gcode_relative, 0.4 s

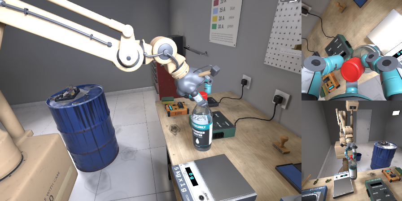R 764 54 326, 60 5 -80, -77 -25 -59, 32, tips 0 -27 117, 25 14 118, -21 12 118. Camera 562 -408 571, 4 89 -45, 99 -10 -10

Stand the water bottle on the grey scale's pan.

G91 G1 X18.0 Y-74.3 Z-7.1 A0.1 B0.2 C-5.9 S17.0
M100 (index) -1.1 0.4 0.7
